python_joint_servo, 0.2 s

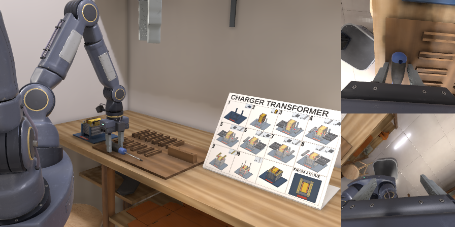R joints -92 14 -99 69 -6 111 -9, 346 -279 481, 0 0 -100, 0 -100 0, 110. L joints 11 25 -30 122 -8 24 95, 312 395 25, 0 0 -100, 82 58 0, 46. Torso joints 526. Base. Camera 260 -889 493, 20 95 -25, 98 -20 3
right.servo_j([-1.612, 0.246, -1.719, 1.200, -0.111, 1.938, -0.150])
right.gripper.move(0.110)
left.servo_j([0.192, 0.442, -0.526, 2.123, -0.147, 0.420, 1.664])
left.gripper.move(0.046)
torso.move(0.526)
base.move(0.000, 0.000, 0.000)

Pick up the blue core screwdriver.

right.servo_j([-1.610, 0.246, -1.718, 1.200, -0.111, 1.938, -0.150])
left.servo_j([0.192, 0.440, -0.526, 2.125, -0.147, 0.420, 1.663])
left.gripper.move(0.006)
